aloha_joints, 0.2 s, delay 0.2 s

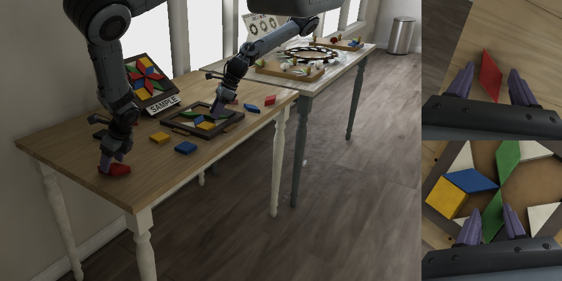R joints 27 36 -80 103 -23 -46 -121, 345 -33 40, 30 34 -89, 75 -66 0, 39. L joints 34 75 -91 101 -12 -33 -69, 357 456 39, 39 12 -91, 28 -96 0, 60. Torso joints 577. Base. Camera -481 926 603, 58 -66 -48, -76 -65 -2
[0.598, 1.303, -1.592, 1.767, -0.205, -0.571, -1.212, 0.64, 0.475, 0.621, -1.398, 1.791, -0.410, -0.794, -2.112, 0.41, 0.577, 0.000, 0.000, 0.000]

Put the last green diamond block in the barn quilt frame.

[0.597, 1.303, -1.592, 1.767, -0.203, -0.570, -1.212, 0.32, 0.475, 0.620, -1.399, 1.787, -0.408, -0.789, -2.114, 0.57, 0.577, 0.000, 0.000, 0.000]
